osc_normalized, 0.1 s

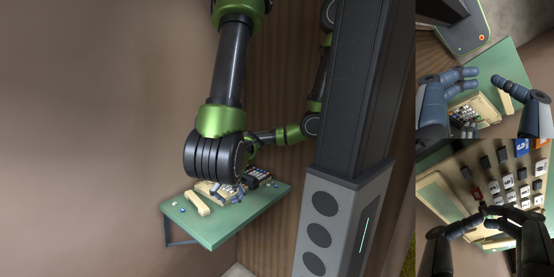R 449 -21 853, -2 17 -98, -98 17 5, 2, tips 0 -10 130, 12 12 132, -12 5 129. L 198 148 928, 0 0 -100, 51 86 0, 18, tips 0 18 130, 12 -17 131, -12 -17 131. Base. Camera -318 615 1392, 77 -56 -30, -59 -81 0

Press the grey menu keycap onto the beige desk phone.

[0.002, 0.002, -0.007, -0.001, 0.000, -0.020, 1.00, 0.000, 0.000, 0.000, 0.000, 0.000, 0.000, 0.000, 0.000, 0.000, 0.000, 0.000, 0.000, 0.000, 0.000, 0.000, 0.71, 0.000, 0.000, 0.000, 0.000, 0.000, 0.000, 0.000, 0.000, 0.000, 0.000, 0.000, 0.000]
